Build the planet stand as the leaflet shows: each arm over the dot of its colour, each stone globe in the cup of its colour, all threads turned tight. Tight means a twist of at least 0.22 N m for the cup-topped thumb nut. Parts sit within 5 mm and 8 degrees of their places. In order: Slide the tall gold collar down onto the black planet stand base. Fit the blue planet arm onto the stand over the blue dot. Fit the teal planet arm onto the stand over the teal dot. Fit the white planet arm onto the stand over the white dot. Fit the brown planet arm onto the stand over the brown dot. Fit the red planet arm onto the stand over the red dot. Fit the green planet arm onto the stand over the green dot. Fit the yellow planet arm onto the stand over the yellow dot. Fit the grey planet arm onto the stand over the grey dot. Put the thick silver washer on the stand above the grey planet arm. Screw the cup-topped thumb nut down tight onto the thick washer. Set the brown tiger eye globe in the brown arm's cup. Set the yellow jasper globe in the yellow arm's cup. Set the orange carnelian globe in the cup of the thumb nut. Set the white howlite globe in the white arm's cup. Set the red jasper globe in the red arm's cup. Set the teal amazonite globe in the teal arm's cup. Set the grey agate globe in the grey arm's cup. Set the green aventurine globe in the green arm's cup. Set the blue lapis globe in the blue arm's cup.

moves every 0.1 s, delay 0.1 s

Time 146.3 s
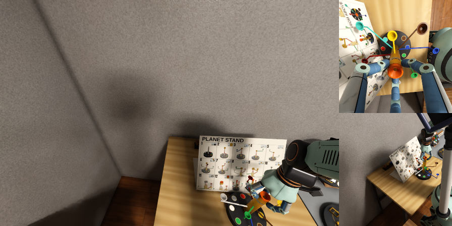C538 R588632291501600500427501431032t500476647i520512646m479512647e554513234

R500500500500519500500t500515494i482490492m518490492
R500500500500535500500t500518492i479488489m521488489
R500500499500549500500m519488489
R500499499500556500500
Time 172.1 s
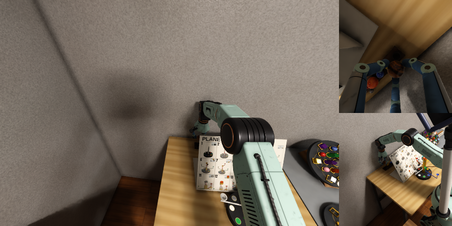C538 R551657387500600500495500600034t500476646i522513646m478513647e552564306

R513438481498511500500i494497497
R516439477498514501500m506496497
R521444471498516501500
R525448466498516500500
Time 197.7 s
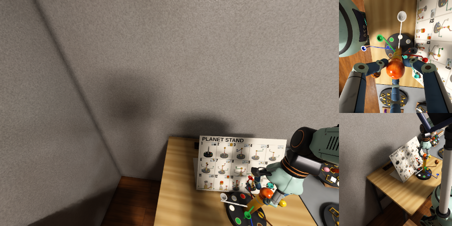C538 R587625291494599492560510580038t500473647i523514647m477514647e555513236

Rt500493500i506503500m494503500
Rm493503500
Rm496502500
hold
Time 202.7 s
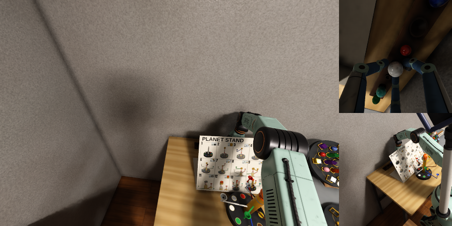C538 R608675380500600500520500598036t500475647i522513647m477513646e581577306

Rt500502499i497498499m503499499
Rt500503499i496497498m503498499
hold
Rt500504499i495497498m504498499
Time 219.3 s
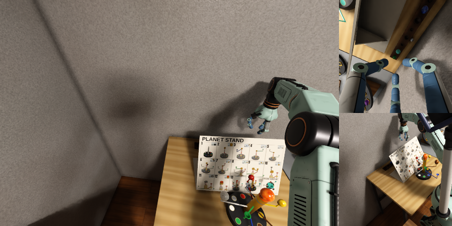C538 R624624371503600500514500599038t500473646i523513647m477514647e583552292

R513563513501495499500
R510563509501495499500
R508561506501495499500
R505551503
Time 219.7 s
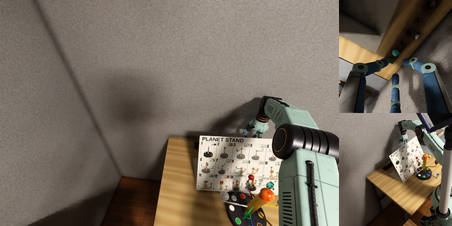C538 R629651377504600501506499600038t500473646i523513647m477514647e588568300

R502536501501498500500
R501520500
hold
R500501500
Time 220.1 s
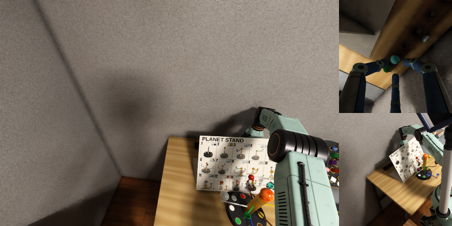C538 R630664377504600501504499600038t500473646i523513647m477514647e590576302

hold
hold
R501509500
R501518500
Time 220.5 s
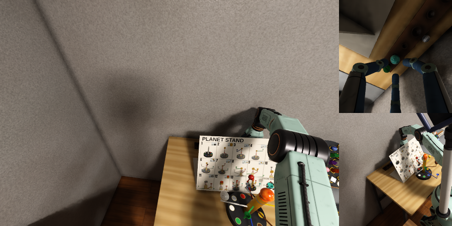C538 R630665377505600502504498600038t500473646i523513647m477514647e590576302

R501523500
R501521500
R501516500
R500510500
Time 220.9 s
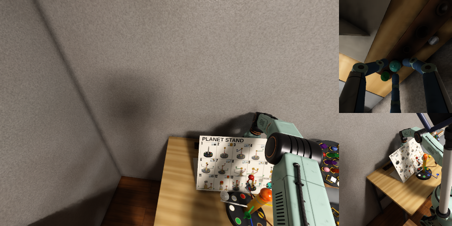C538 R631674377505600501504498600038t500473646i523513647m477514647e591581303

R500505500
hold
R500500500
hold
Rt500504500i495497500m504498500
hold
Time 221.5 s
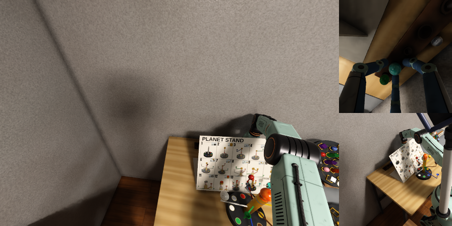C538 R631676377505600502504498600038t500473646i523513647m477514647e591583304

Rt500504500i495497500m504498500
Rt500504500i496498500m504497500
Rt500504500m504497500
Rt500502499i496497498m504498498
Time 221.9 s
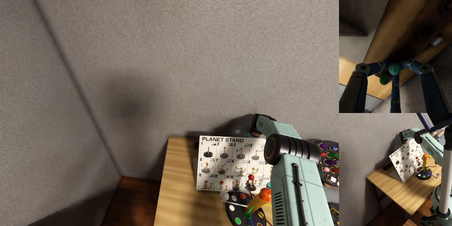C538 R631676377505600502504498600028t500478646i518510647m481511647e591583304

Rt500503499i495497498m504498498
Ri495497497
Rt500504499i494497498m504498499
hold
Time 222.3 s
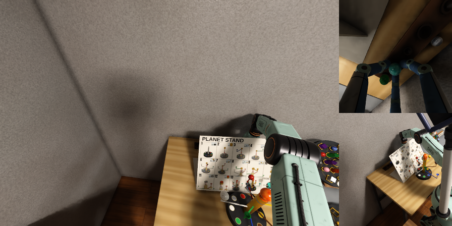C538 R631676377505600502504498600024t500479646i517509646m483510646e591583304

hold
R500487500m504497498
R500471500
R500454499
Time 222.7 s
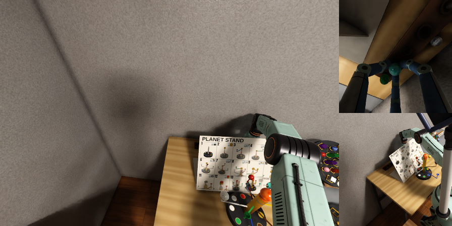C538 R631674377505600501504498600024t500479646i516510647m483510646e591582303

R499444498
R498437496500501500500
R497435493500503501500t500505498i495496498m505498498
R495435490500505501500
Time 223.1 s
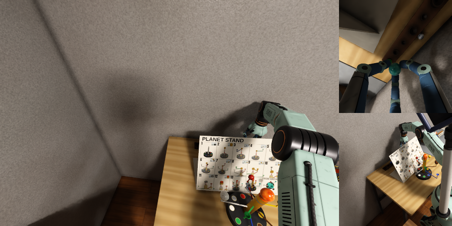C538 R630651376505600502504498600024t500479647i516510647m483509646e589569300

R494437486500506501500
R492439479500506501500
R491443473499506501500
R489451464499506501500
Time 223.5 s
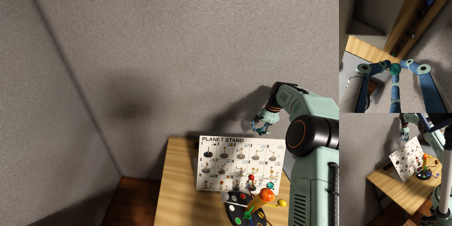C538 R627623370504600503512497599023t500480646i516509647m483510646e585553291

R487463456499506501500
R487479448499506501500
R489496443499506502500
R491514441499506502500
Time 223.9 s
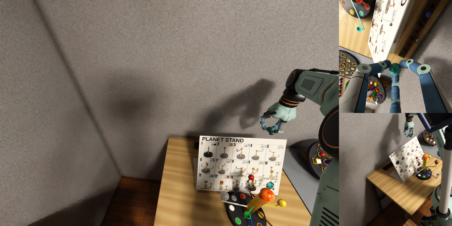C538 R622607351503600502521498598023t500480646i516509647m483510646e578533276

R494527443499506501500
R495536448498506501500
R496542452498506501500
R496544458499505501500
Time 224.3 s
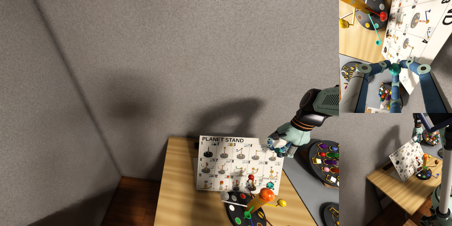C538 R619617327501600501530499595023t500480646i516509647m483510646e572523260

R496542465499504500500m504497498
R497532475499503500500
R498521484
R499511492
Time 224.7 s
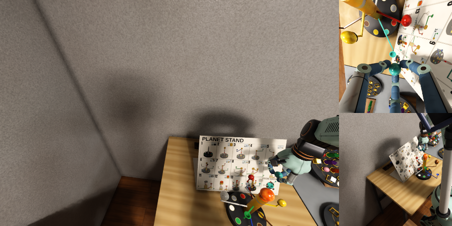C538 R617635312500600500536500593023t500480646i516509647m483510646e572521257

hold
hold
hold
hold
R499510501
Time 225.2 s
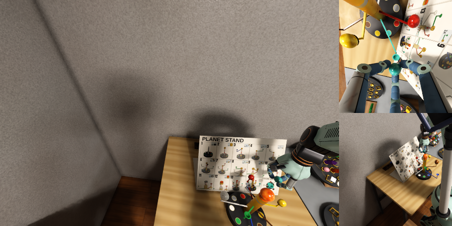C538 R617637309500600500537500593023t500480646i516509647m483510646e573521257

R499521502
R499525502
R500522501
R500516500
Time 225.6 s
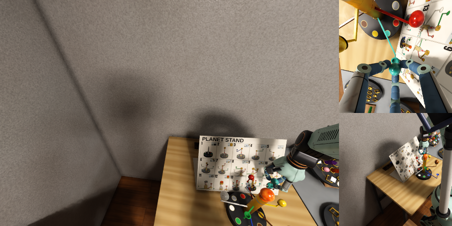C538 R617645310500600500537500593023t500480646i516509647m483510646e575524261

R500509500
R499505500
hold
hold
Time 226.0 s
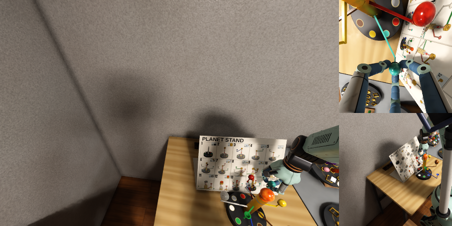C538 R617650310500600500537500593023t500480646i516509647m483510646e577526264

hold
Rt500502499i497498498m502498499
Rt500501500i499500500m501500500
Rt500498500i502501500m498501500
Rt500496500i504502500m496502500
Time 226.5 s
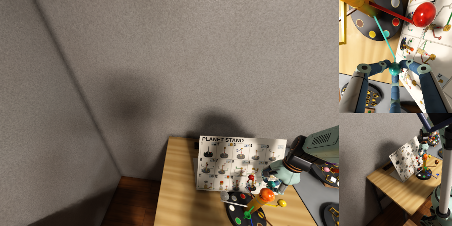C538 R617650310500600500537500593024t500479646i516510647m483510646e577526264

Rt500489500i511506500m490506500
Rt500478500i521512500m481511500
Rt500479500i520512500m481511500
hold
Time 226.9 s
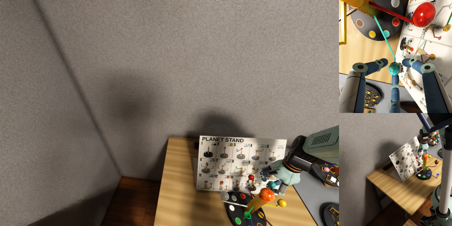C538 R617650310500600500537500593045t500468647i526515647m474515646e577526264

hold
hold
R500493500
R500481500
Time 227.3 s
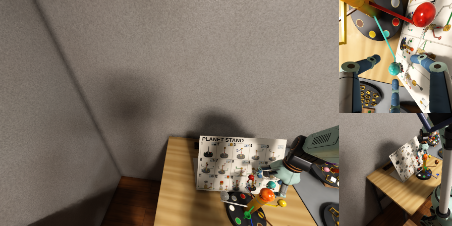C538 R617650310500600500537500593076t500454647i540523647m460522646e577526264

R501466501500495500500
R502452504500484500500
R502444512499474501500
R502443522499469501500
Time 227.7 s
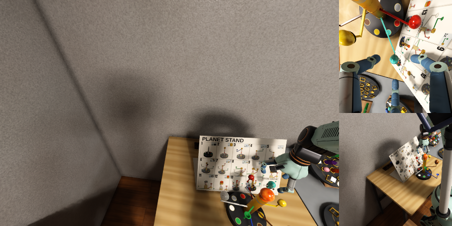C538 R617635311501600500526500597076t500454647i540523647m460523646e572521257

R501448535499465502500
R498456546498463502500
R494465554498461502500
R490474559499459502500
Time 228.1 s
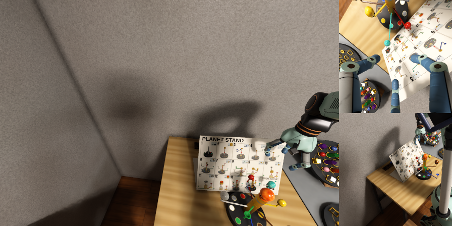C538 R617613325499600498476502597077t500454647i540523647m460523646e571522259

R487483560500459503500
R485492561501459503500
R484505558502461502500
R485519551502463501500
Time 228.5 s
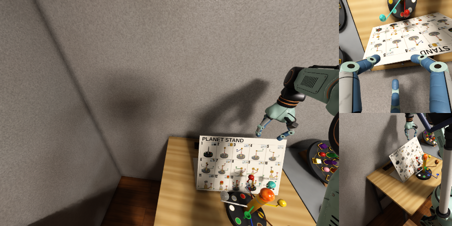C538 R612604350498600496425501566077t500454647i540523647m460523646e575532275

R489535542502464501500
R493550534503463501500
R496559527504463501500
R498563522504465500500
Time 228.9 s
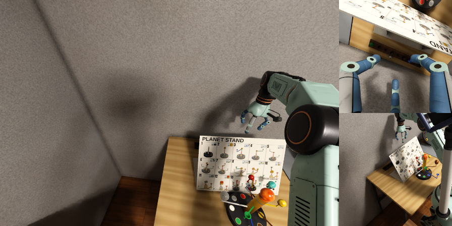C538 R607617369499600497401499516077t500454647i540523647m460523646e576546290

R500564519503469499500
R500565518503475499500
R501563517503483499500
R502559516
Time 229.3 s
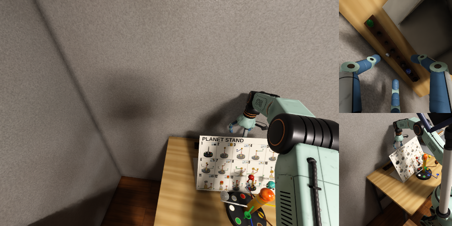C538 R607644378500600501405500470077t500454647i540523647m460523646e578559299

R502550513
R501537509
R501522505
R500509502501500500500
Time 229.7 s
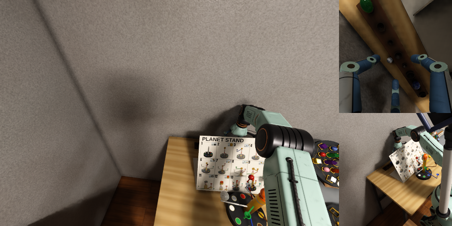C538 R608665383500600502407501464077t500454647i540523647m460523646e580574305

hold
hold
hold
Rt500516500i515508499m510495501
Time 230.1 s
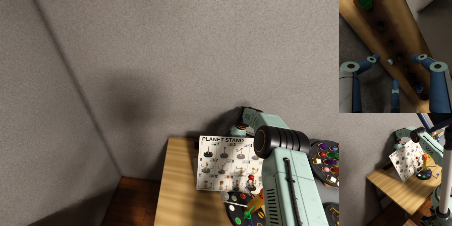C538 R608667384500600503407501463077t500454647i540523647m460523646e580575306

hold
Rt500515500i514508500m510495501
Ri509505500m509494500
Rt500503500
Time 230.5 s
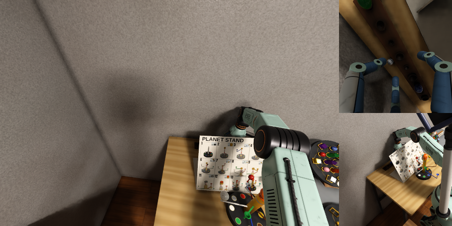C538 R608667384500600503407501464070t500470647i554531647m470518647e580575306

Rm505497499
hold
hold
hold
R500509503
